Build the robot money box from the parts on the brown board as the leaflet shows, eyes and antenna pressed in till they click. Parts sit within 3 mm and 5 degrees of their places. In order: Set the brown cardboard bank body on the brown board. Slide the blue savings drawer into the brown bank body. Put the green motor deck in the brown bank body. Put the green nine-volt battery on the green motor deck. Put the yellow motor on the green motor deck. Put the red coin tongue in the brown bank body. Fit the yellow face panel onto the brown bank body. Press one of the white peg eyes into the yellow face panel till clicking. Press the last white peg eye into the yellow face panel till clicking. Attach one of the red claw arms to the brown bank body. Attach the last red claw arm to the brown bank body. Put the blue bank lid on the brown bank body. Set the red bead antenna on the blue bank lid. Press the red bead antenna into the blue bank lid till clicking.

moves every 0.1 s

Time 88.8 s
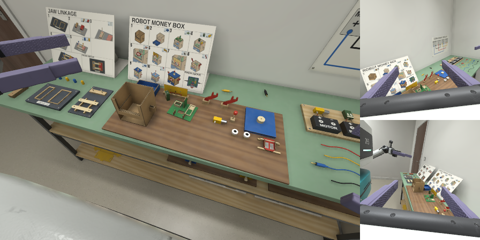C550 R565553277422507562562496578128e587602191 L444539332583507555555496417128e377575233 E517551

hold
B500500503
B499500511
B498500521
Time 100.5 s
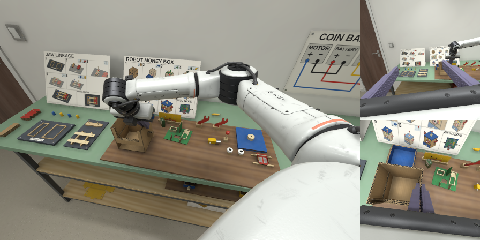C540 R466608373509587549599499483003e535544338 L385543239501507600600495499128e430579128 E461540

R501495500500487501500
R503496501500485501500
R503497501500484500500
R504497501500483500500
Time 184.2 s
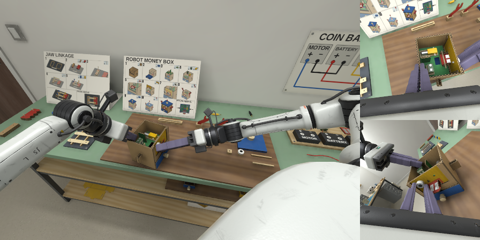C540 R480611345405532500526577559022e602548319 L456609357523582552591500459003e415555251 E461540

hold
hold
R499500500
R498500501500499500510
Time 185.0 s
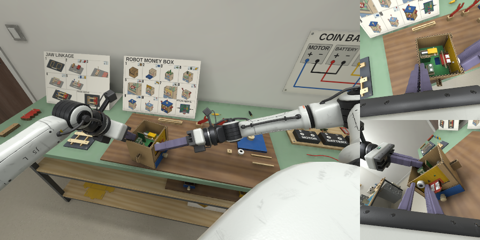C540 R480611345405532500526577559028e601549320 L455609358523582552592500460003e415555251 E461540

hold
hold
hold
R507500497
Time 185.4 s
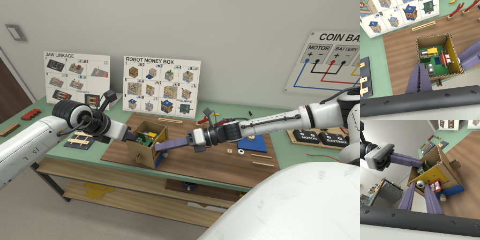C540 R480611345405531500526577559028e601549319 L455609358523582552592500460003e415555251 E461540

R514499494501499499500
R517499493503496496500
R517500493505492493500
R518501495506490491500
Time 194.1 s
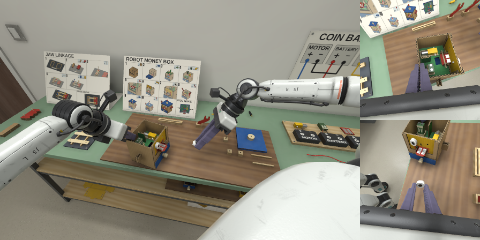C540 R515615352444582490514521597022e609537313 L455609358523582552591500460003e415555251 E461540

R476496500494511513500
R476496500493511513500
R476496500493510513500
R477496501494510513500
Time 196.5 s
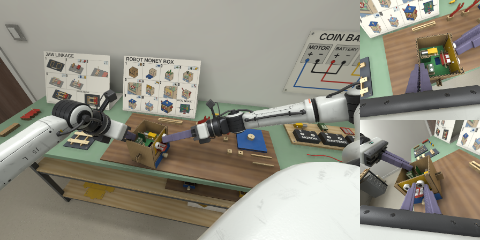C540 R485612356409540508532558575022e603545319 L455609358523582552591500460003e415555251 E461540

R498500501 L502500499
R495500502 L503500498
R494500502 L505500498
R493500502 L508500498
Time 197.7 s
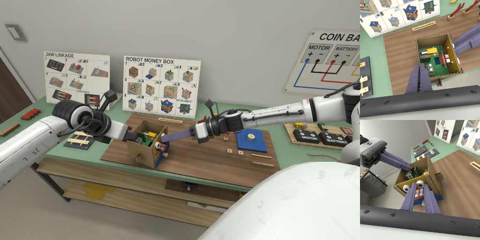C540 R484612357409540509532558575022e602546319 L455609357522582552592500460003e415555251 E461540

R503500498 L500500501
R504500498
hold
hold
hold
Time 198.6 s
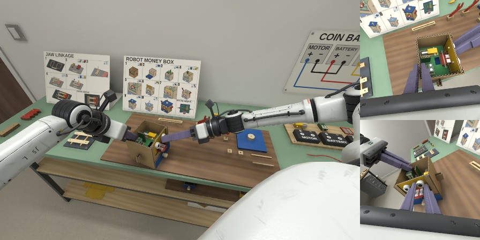C540 R485612357409540509532558575028e602546319 L455609358523582552591500459019e415555251 E461540

hold
hold
hold
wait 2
R507499497 L500492500
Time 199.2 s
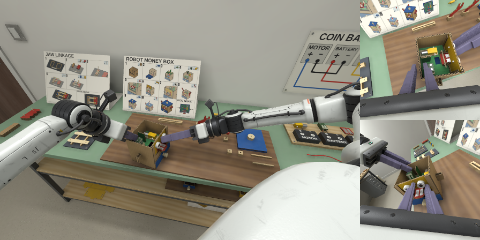C540 R485612357409540509532558575028e602546319 L455609358523582552591500459020e415555251 E461540

R514498494500499499500 L500484500
R518498495501498495500 L500478499501500500500
R518499498502496491500 L499476497502501499500
R518499504502495487500 L493478489505504497500
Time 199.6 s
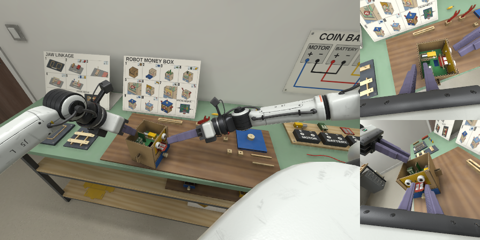C540 R492611355411546507534554577028e606541316 L455600357524581553591500459020e412551251 E461540

R519500509502494485500 L485483480507506495500
R519499514502494484500 L479488471508507494500
R519499517502495483500 L476491466509507493500
R518499518502495483500 L475494463509507493500
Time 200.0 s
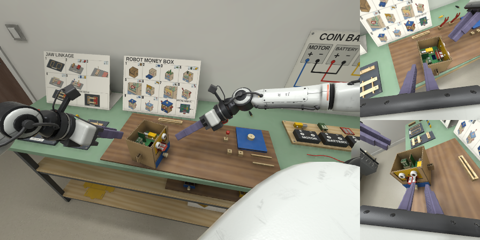C540 R500610360425566501539543582028e606539316 L446594345536571560587498450020e397556234 E461540

R518499520503494483500 L474497462509507493500
R518498521503494483500 L474499462509508493500
R517498521502494484500 L473500462509508494500
R517498521502495484500 L473501462509507494500
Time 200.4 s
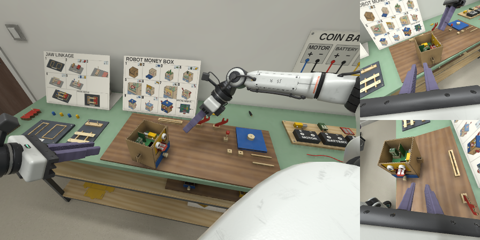C540 R508609370444583498540530587028e601541321 L434593328549558565581498441020e387564211 E461540

R517497522503495483500 L474503462509507493500
R517497522503494483500 L477506465509508493500
R517497522503494484500 L479510469509507494500
R517498522503494484500 L486512479507506495500
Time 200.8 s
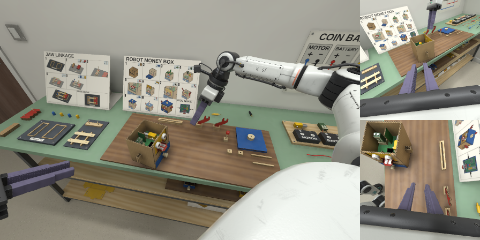C540 R516608379466594497538516591028e592542328 L424595313561544566574500433020e386571193 E461540

R516498522503494483500 L493512490504504497500
R516499522502494483500 L498508497502502498500
R516499521502494483500e472494513
R515500520503494483500
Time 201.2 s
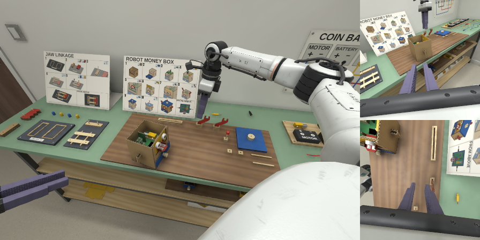C540 R524607389491600498532505595028e580541334 L422599310565538566571500430020e388575191 E461540

R515502519503494484500
R513505516503494485500
R510506513503495486500
R507507508502496489500
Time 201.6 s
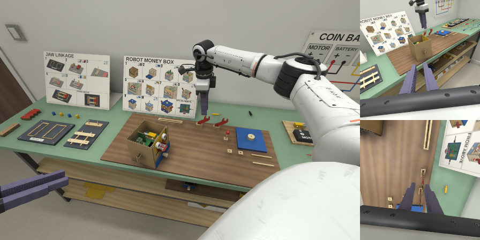C540 R529609396514599502524494597028e569540338 L422599310565539566571500430020e388575191 E461540

R504507504502498493500
R502504502501499496500
hold
R499500500
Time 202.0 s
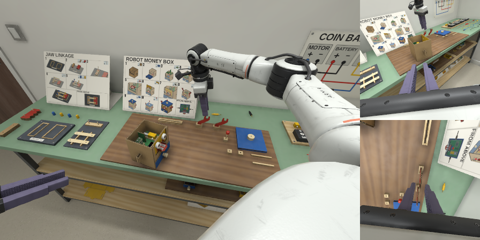C540 R531610397522598504521491597028e566541338 L422599310565539566571500430020e388575191 E461540

hold
R500501500
R501506500
R501512499
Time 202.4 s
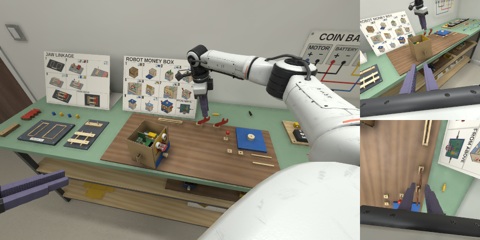C540 R531612397521598504521491597028e566541338 L422599310565539566571500430020e388575191 E461540

R502516500
R502517500
R501515500
R501512500
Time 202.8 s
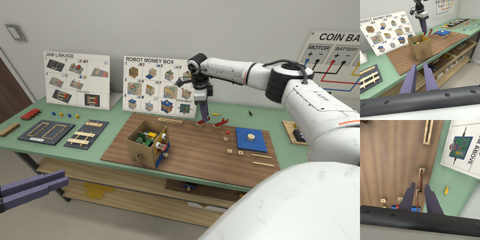C540 R531619397521598504521491597028e566544338 L422599310565539566571500430020e388575191 E461540

R501509500
R501507500
R500505501
R500504500
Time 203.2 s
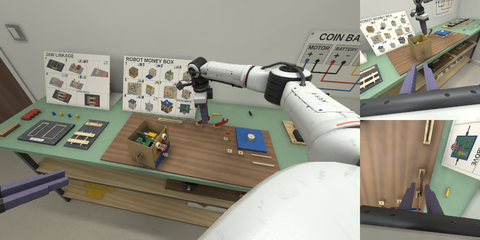C540 R532622398521598504521491597028e565545338 L422599310565539566571500430020e388575191 E461540

hold
hold
hold
R500500501500500500472
hold
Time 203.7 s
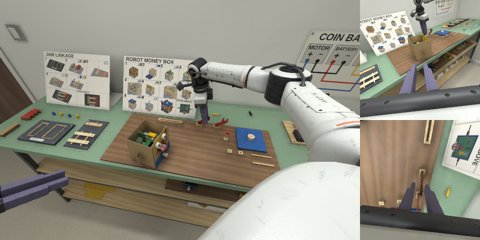C540 R532623398521598504521491597028e565545338 L422599310565539566571500430020e388575191 E461540

R500500500
hold
hold
hold
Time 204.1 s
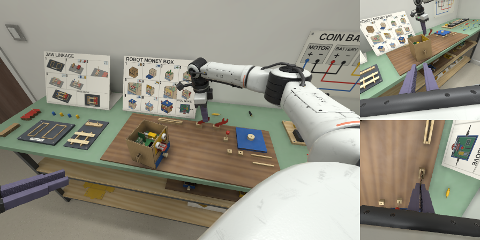C540 R532623398521598504521491597003e565545338 L422599310565539566571500430020e388575191 E461540

hold
hold
R500494499
R500488499
R500483498
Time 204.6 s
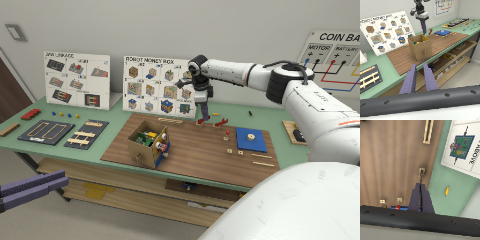C540 R532619397521598504521491597003e566544338 L422599310565539566571500430020e388575191 E461540

R499483498500499500500
R496485498500495500500
R492485497499490499500
R487485496499486499500
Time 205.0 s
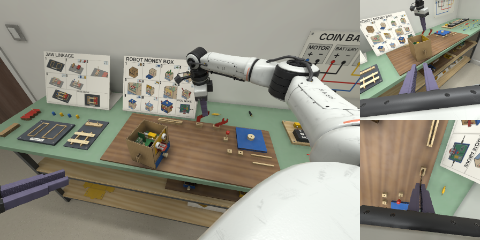C540 R529612396521598506510492599003e567542338 L422599310565539566571500430020e388575191 E461540

R481486494499483498500
R478487493499482498500
R476489493499482499500
R474489493499483499500
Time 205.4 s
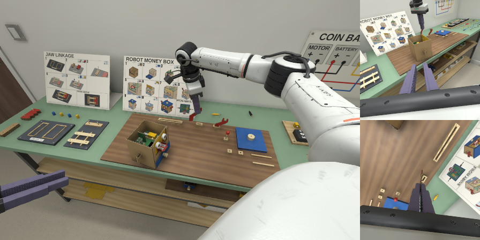C540 R519606393521597511482493598003e564540339 L422599310565539566571500430020e388575191 E461540

R474490492499483499500
R473492492499482499500
R472492492500482499500
R472492492500482499500
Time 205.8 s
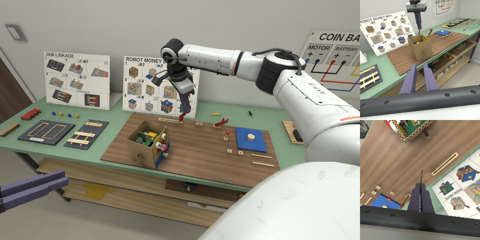C540 R507602390519597516456494590003e559538340 L422599310565539566571500430020e388575191 E461540

R473493492499482499500
R473494492499483499500
R472494492499483499500
R473495492500482498500
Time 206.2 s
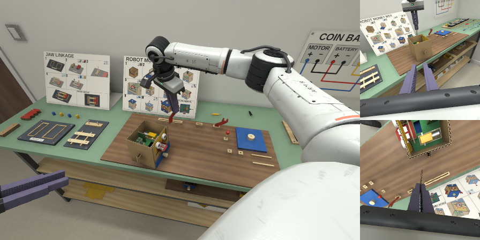C540 R494600386517597519433497574003e552537340 L422599310565539566571500430020e388575191 E461540

R474497493500482499500
R475499493499482499500
R476500493499483499500
R480503494500484499500
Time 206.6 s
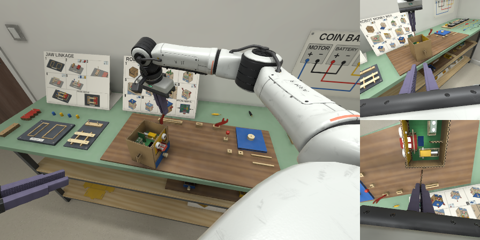C540 R483599383513597523415498553003e545536340 L422599310565539566571500430020e388575191 E461540

R484506496500485499500
R490508497499488499500
R496508499499493500500
R499505500500497500500
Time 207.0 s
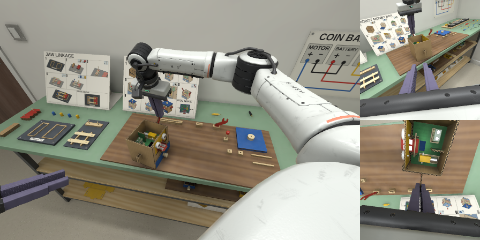C540 R480602382510597524408500540003e543537340 L422599310565539566571500430020e388575191 E461540

R500501500
hold
hold
R500501499
R499502497
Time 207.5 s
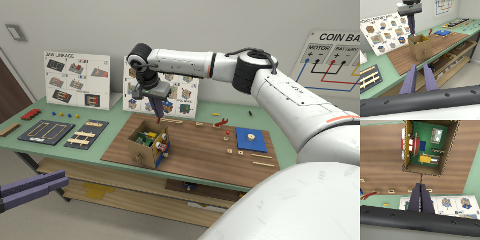C540 R480603382510597524408500539003e543537340 L422599310565539566571500430020e388575191 E461540

R499504498
R500505499
R500505500
R500504500
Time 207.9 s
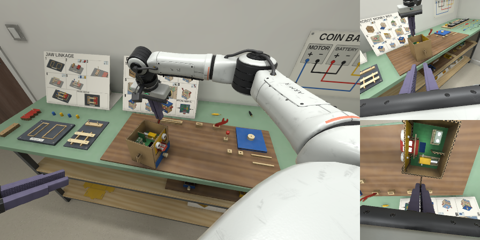C540 R479604381510596524408500540003e543538340 L422599310565539566571500430020e388575191 E461540

R500503500
hold
hold
hold
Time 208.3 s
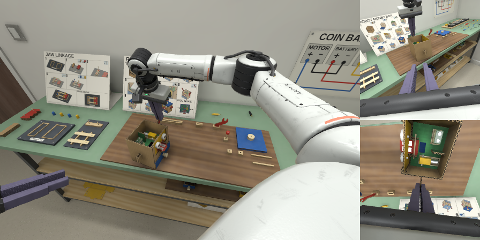C540 R479605381510597524408500540003e543539340 L422599310565539566571500430020e388575191 E461540

R500505500
R500510500
R500511500
R500508500
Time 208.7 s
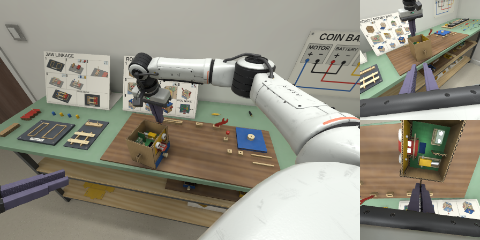C540 R479609381510597524408500540003e543540340 L422599310565539566571500430020e388575191 E461540

R500505500
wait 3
R500500500500500500513
hold
hold
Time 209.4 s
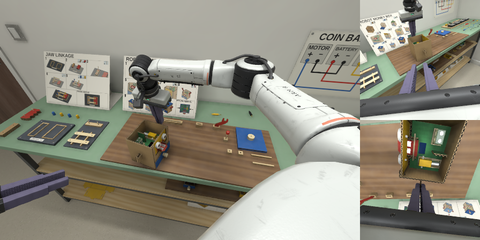C540 R479610381510597524408500540003e543541340 L422599310565539566571500430020e388575191 E461540

hold
hold
hold
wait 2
R500491500
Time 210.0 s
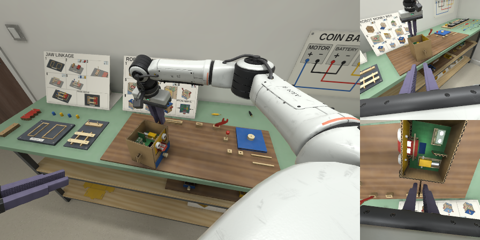C540 R479610381510597524408500540016e543541340 L422599310565539566571500430020e388575191 E461540

R500483500
R501478500499502501500
R504478500499505503500
R512483501498509506500
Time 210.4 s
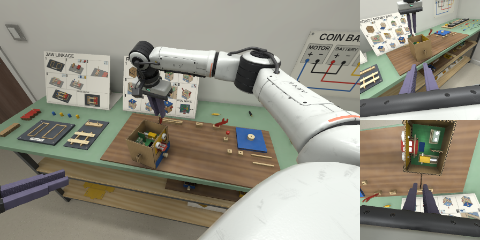C540 R481600381508597523410497544016e545537340 L422599310565539566571500430020e388575191 E461540

R520489502497513508500
R527494504496515509500e535497500
R531498504496515509500
R534499504496516509500
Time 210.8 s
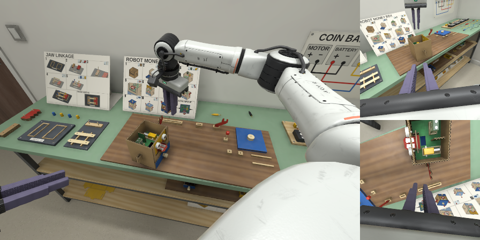C540 R493598383499599516424488564016e560537340 L422599310565539566571500430020e388575191 E461540

R536501504496516510500
R537502505496515510500
R538502506496515509500
R538503506496515509500
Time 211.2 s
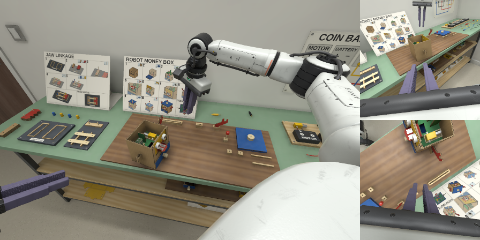C540 R510599385487598513444483581016e578538335 L422599310565539566571500430020e388575191 E461540

R538504505496515509500
R538504505496516509500
R538504506496516509513
R539505506496515509500
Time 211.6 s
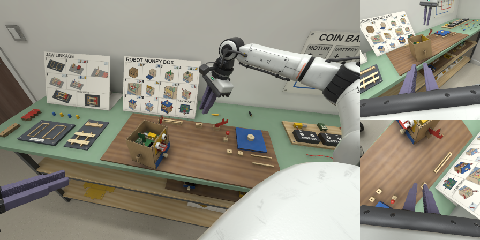C540 R527601387476596511468481593016e594539327 L422599310565539566571500430020e388575191 E461540

R538506507496515509500
R537506506496515509500
R536507506496515509500
R534508506496516510500
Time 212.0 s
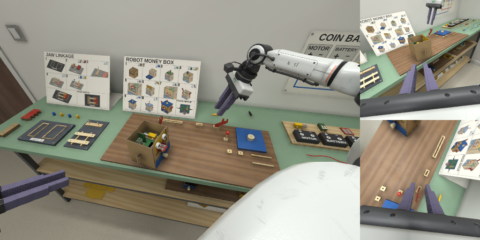C540 R544604390465593512494484599029e604538318 L422599310565539566571500430020e388575191 E461540

R532509506496516510500
R527511505497514508500
R521512504497513507500
R513510503498510506500
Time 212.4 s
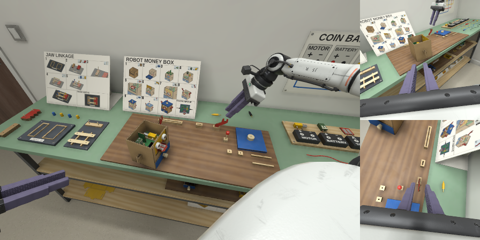C540 R555609392456588516517490598029e610536312 L422599310565539566571500430020e388575191 E461540

R506508501499506504500
R502505501499503502500
hold
hold
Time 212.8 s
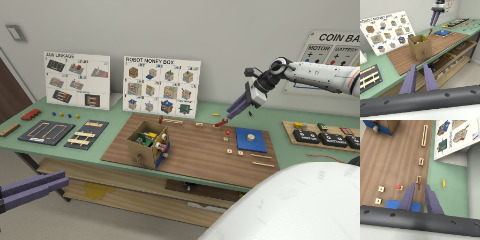C540 R556610393454587517521492597029e610536311 L422599310565539566571500430020e388575191 E461540

R500500499
R499501499
R498507500
R497514500
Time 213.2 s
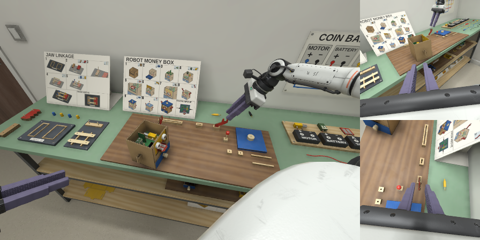C540 R555613392455587517521492597029e610536312 L422599310565539566571500430020e388575191 E461540

R496517501
R496517501
R496516501
R497513501
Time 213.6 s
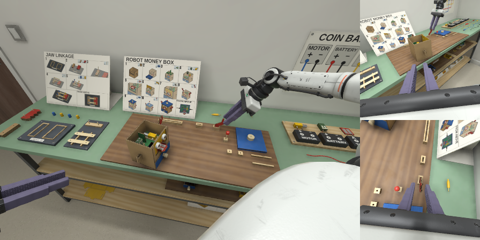C540 R553620393455587517521492597029e608538314 L422599310565539566571500430020e388575191 E461540

R498508501
R499506500
R499505500
R499505500
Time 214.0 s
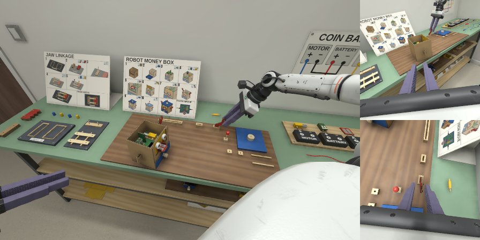C540 R553623393455587517521492597029e608538315 L422599310565539566571500430020e388575191 E461540

R499503500
hold
hold
R500499500500500500470
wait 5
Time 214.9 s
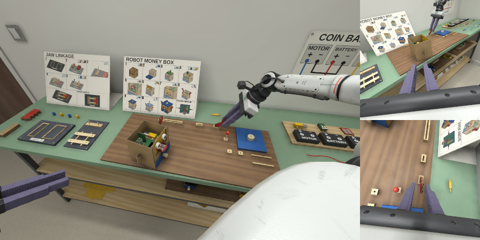C540 R553623393455587517521492597029e607538315 L422599310565539566571500430020e388575191 E461540

hold
hold
hold
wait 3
R500495499
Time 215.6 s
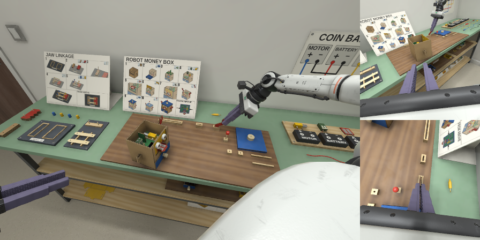C540 R553623393455587517521492597003e607538315 L422599310565539566571500430020e388575191 E461540

R500488499
R500483498
R499483498500501500500
R494483496500506500500
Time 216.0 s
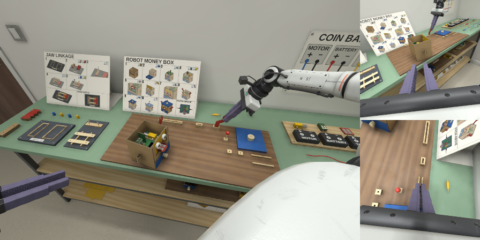C540 R552617392455588517521492597003e609537313 L422599310565539566571500430020e388575191 E461540

R489482493500511500500
R480483487499514501500e509497490
R471486483499516501500e507499492
R465487480499517501500e504500497
